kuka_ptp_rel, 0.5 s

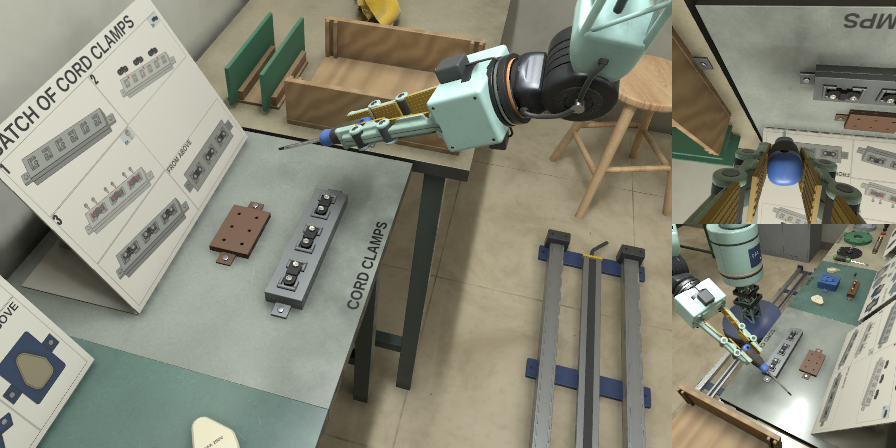R joints 68 51 110 110 50 20, 589 -726 143, 84 -15 -53, 16 99 -3, 32. Torso joints 145. Camera 394 28 726, 21 -67 -71, -96 -29 0

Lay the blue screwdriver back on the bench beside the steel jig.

PTP_REL {A1 1.92, A2 14.02, A3 -5.72, A4 7.44, A5 22.30, A6 -7.70}
GRIP(0.0)
